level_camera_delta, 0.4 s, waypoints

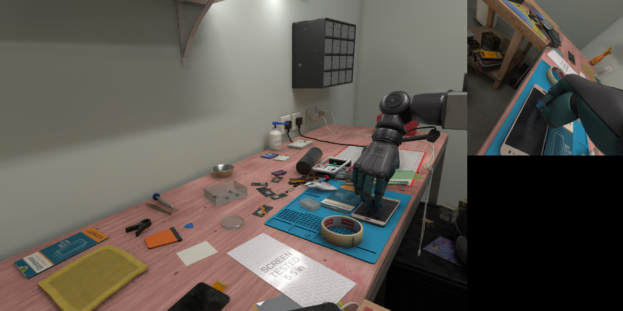R 325 312 612, -1 100 3, -72 1 -70, 0, tips 17 49 117, 21 59 122, 4 63 123, -12 56 120, -28 58 107. Camera 1098, -2 29 96, 100 5 0

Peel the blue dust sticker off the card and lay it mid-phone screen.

R502514500502497505500t501516491i499488496m500493497l500500500
